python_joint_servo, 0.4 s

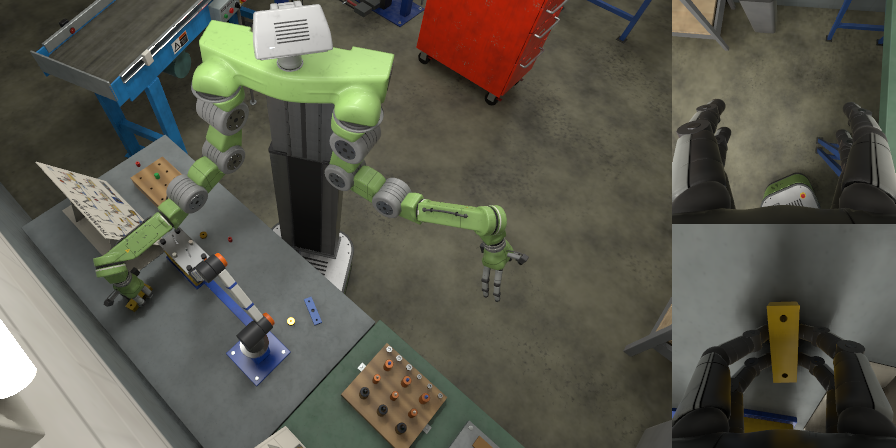R joints 28 12 48 28 146 107 -138, 527 -430 18, 0 1 -100, -24 -97 -1, 23, tips 19 -19 146, 18 20 146, -18 20 146, -18 -19 145. L joints 70 -8 81 48 36 -111 121, 270 718 261, 17 47 -87, 91 -42 -5, 126, tips 18 74 147, 18 -74 147, -18 -74 147, -18 74 147. Torso joints 747. Base. Camera 938 307 1505, -50 -9 -86, -23 97 4
right.servo_j([0.486, 0.206, 0.841, 0.496, 2.555, 1.868, -2.412])
right.gripper.move(0.023)
right.move_thumb(0.019, -0.019, 0.146)
right.move_index(0.018, 0.020, 0.146)
right.move_middle(-0.018, 0.020, 0.146)
right.move_ring(-0.018, -0.019, 0.145)
left.servo_j([1.225, -0.136, 1.410, 0.844, 0.631, -1.943, 2.106])
left.gripper.move(0.126)
left.move_thumb(0.018, 0.074, 0.147)
left.move_index(0.018, -0.074, 0.147)
left.move_middle(-0.018, -0.074, 0.147)
left.move_ring(-0.018, 0.074, 0.147)
torso.move(0.747)
base.move(0.000, 0.000, 0.000)

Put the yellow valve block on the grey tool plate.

right.servo_j([0.487, 0.202, 0.854, 0.497, 2.548, 1.882, -2.420])
right.gripper.move(0.009)
right.move_thumb(0.019, 0.010, 0.130)
right.move_index(0.018, -0.022, 0.120)
right.move_middle(-0.018, -0.021, 0.121)
right.move_ring(-0.018, 0.022, 0.120)
